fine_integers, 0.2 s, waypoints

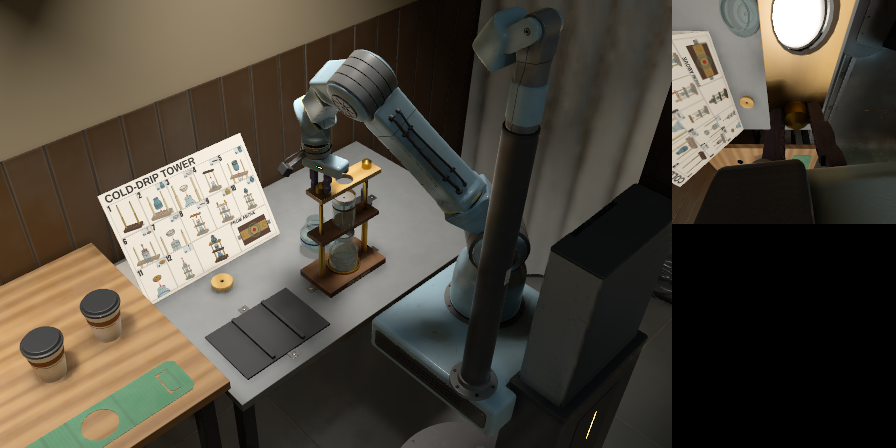R 512 70 308, 1 0 -100, -97 -23 0, 24. Base. Camera -513 946 1285, 57 -52 -63, -67 -74 0
51207,6996,30803,-24573,19531,-73,2406,0,0,0

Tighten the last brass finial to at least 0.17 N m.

51197,7125,30852,-22921,21309,-9,0,1,12,3
